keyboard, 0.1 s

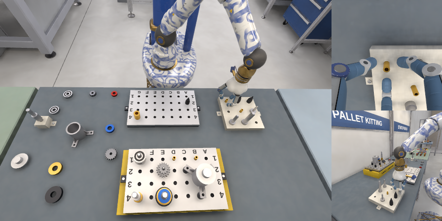R 340 620 463, -1 100 1, 88 1 -47, 40, tips 0 -28 146, 25 14 147, -24 14 146. Base. Camera 1525, 4 85 53, 100 -5 0

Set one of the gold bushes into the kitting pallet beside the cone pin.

> f1
